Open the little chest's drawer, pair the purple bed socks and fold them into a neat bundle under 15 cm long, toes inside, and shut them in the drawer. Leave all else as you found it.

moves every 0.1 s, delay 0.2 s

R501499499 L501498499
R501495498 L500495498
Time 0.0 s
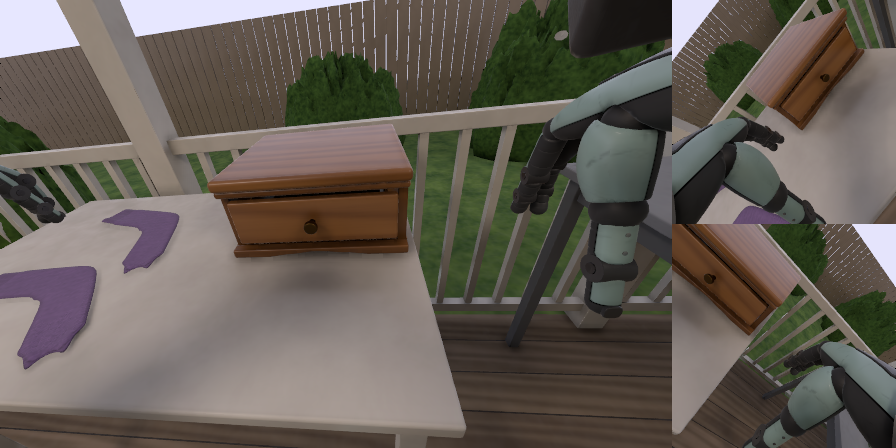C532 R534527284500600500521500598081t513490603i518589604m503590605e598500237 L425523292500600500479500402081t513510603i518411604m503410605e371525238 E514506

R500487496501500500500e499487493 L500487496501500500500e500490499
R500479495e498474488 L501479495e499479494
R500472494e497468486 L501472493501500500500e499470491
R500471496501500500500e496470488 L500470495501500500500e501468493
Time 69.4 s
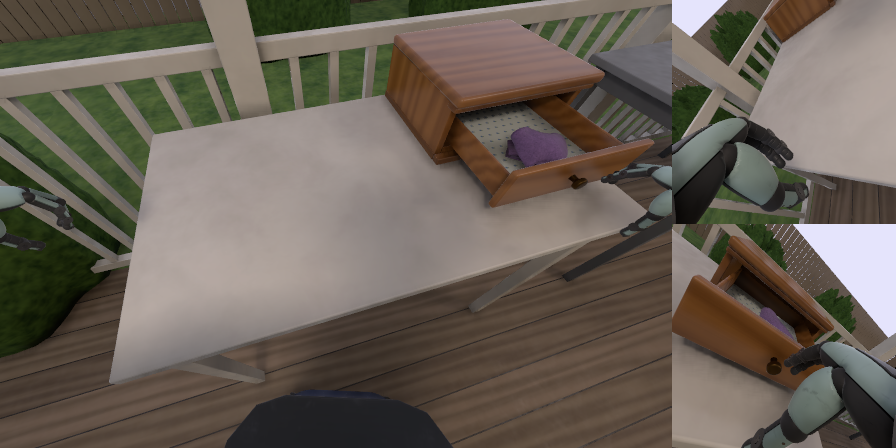C556 R621591319494597523510478597081t513490603i518590604m504590605e631521221 L391581303500600500456500410028t513481604i517440605m504440605e367568218 E502541

R489507535
R488501541e497509541
R486501546i501509498m501506500
R486501548i501511497m501507500
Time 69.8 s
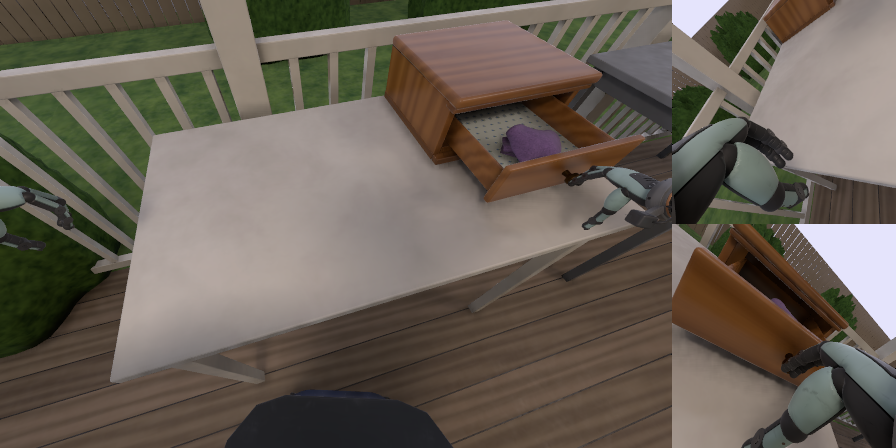C555 R616596336494597523511477597080t513490603i517581606m502584605e632527237 L391581304500600501456501410028t513481604i517440605m504440605e368569220 E502541

R486501547i501513496m502508500
R487500545i501514495m502508499
R488499542i501514494m502508498
R489499538i501515493m502508498
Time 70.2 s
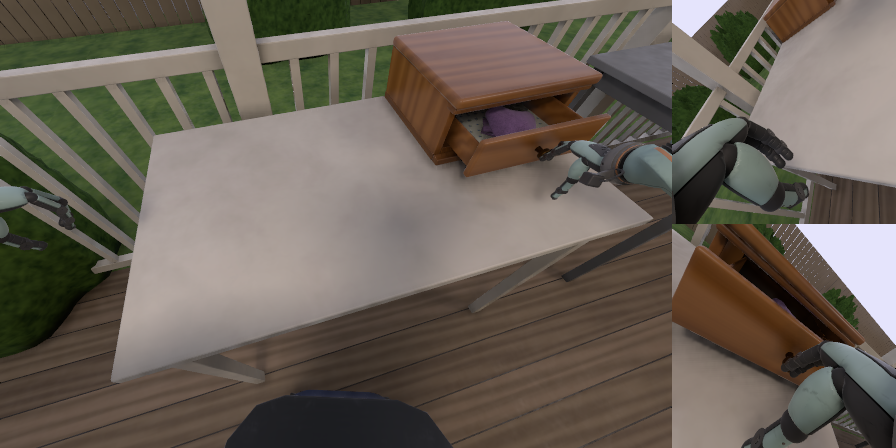C555 R612596352494597523511478597081t513490603i518583606m503587606e627530254 L391581303500600500456501410028t513481604i517440605m504440605e368568219 E502541

R491499530i500516493m502508498
R493498522i500516493
R495498518i500516492m502507499
R496498517i500517492e489500515
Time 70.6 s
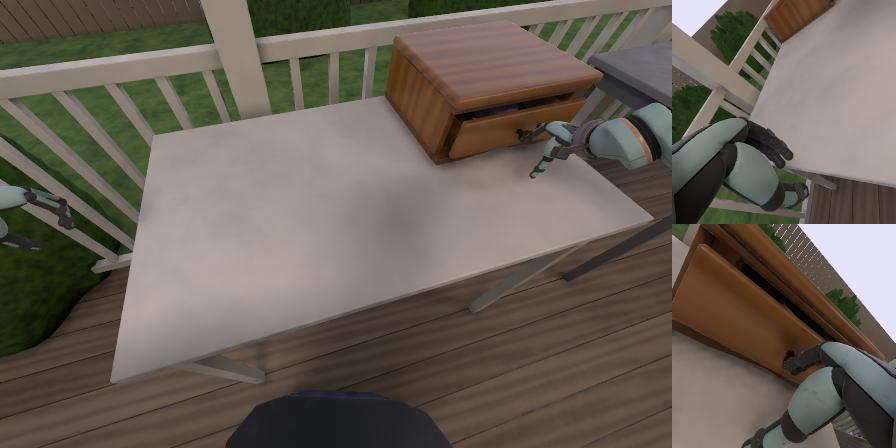C555 R608597364494597523511478597081t513490603i518585606m503589605e622532264 L391581303500600500456500410028t513481604i517440605m504440605e368568218 E502541

R497498512i500518491
hold
Ri499519490
hold
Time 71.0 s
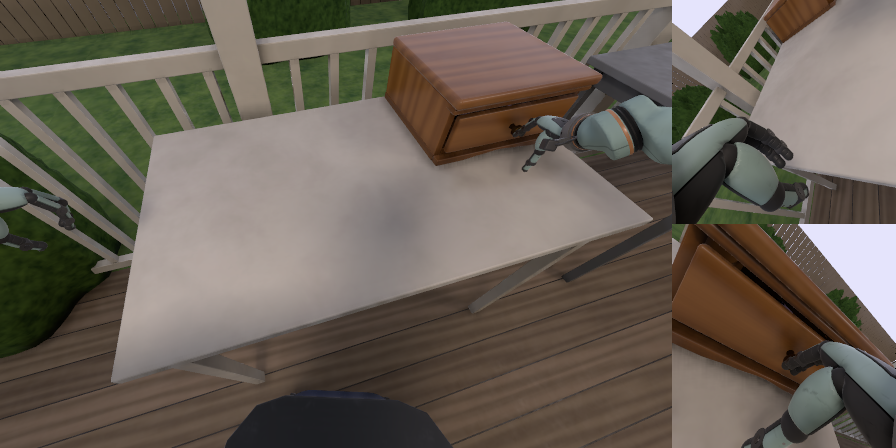C555 R607597368494597523511478597081t513490603i518585606m503589606e619533269 L391581303500600501456501410028t513481604i517440605m504440605e368568219 E502541

Ri499520489
Ri499521489m502507498
hold
R500497502i499522488m503507498
R502497494
R505495485i498523487
R508488475m500501500
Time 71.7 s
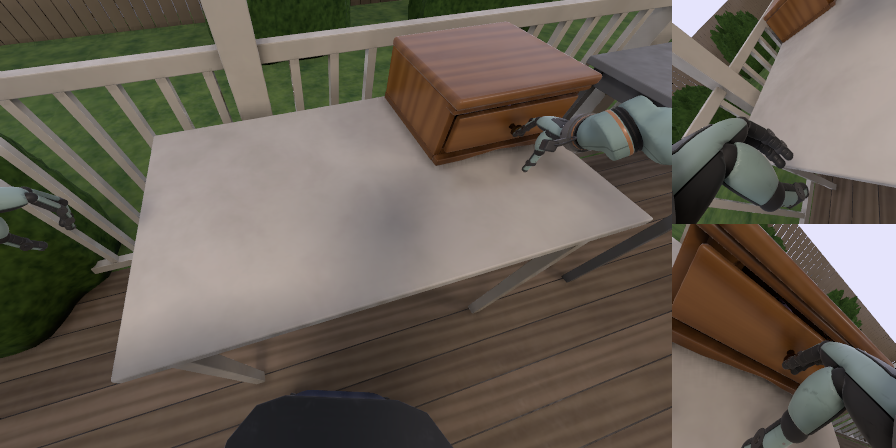C555 R607597367494597522510478597081t513490603i518590604m505594604e620532267 L391581303500600500456500410028t513481604i517440605m504440605e368568218 E502541

R510480467i499511492m498495501
R510473465i501491505
R508468469i501486508m499495501
R506473477i501487507
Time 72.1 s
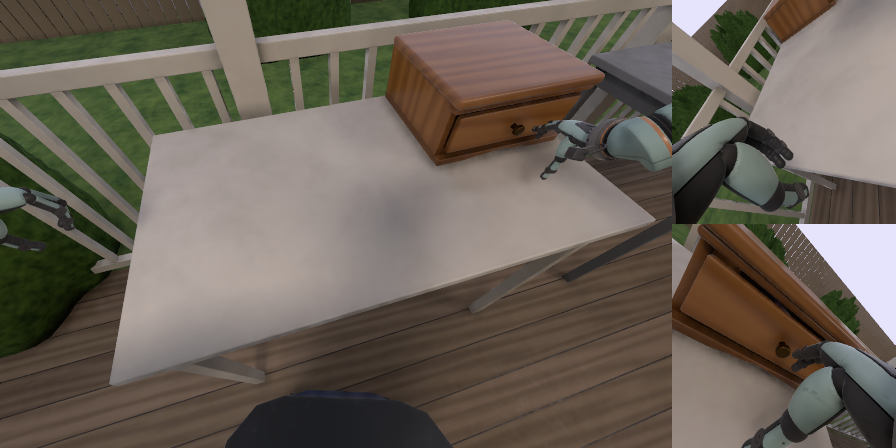C556 R611590354494597523510477597081t513490603i517603597m504592605e626527253 L391581303500600500456500410028t513481604i517440605m504440605e368568217 E502541

R504481484
R502490492
R500496497
hold
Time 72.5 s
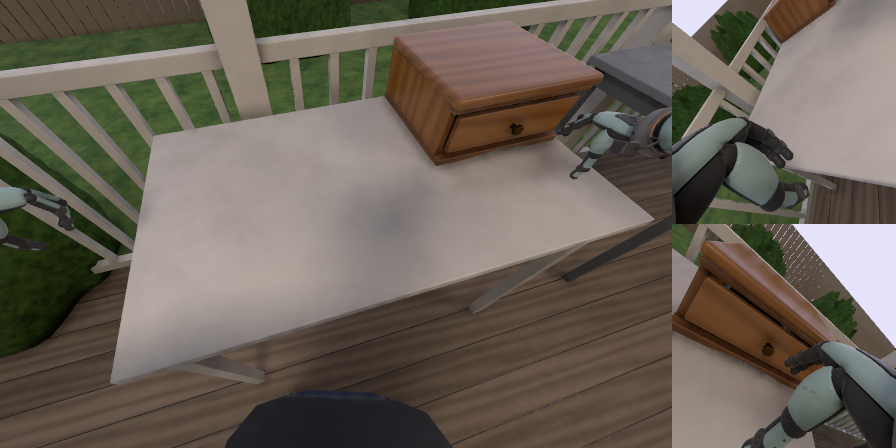C555 R613582348494597523510478597081t513490603i518589604m504590605e629524245 L391581303500600500456500410028t513481604i517440605m504440605e368568218 E502541

hold
hold
hold
hold
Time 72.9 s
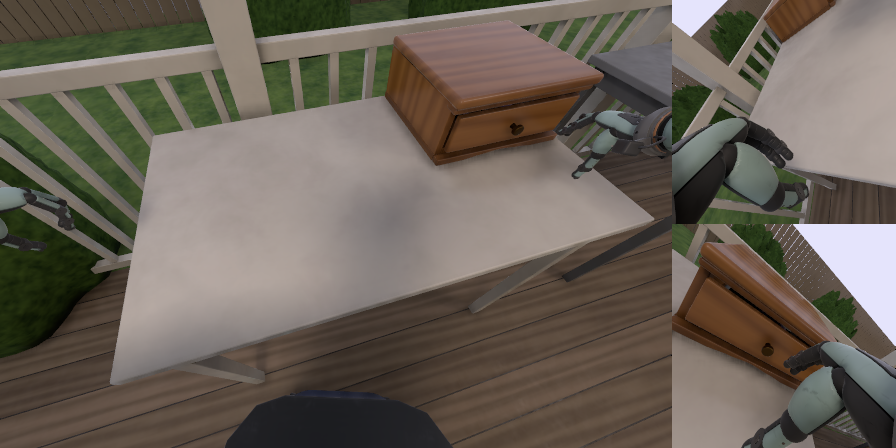C555 R612582347494597523510478597081t513490603i518588604m504590605e629524245 L391581303500600500456500410028t513481604i517440605m504440605e368568218 E502541

hold
hold
hold
hold
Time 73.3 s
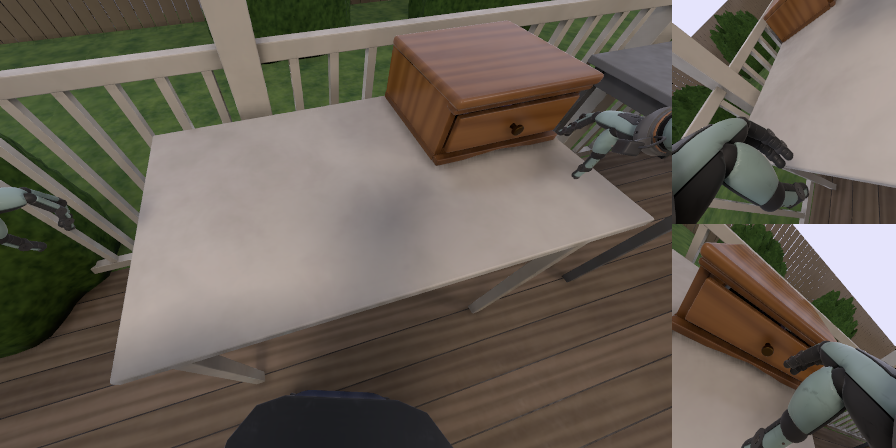C555 R612582347494597523510478597081t513490603i518588604m504590605e629524245 L391581303500600500456500410028t513481604i517440605m504440605e368568218 E502541

done
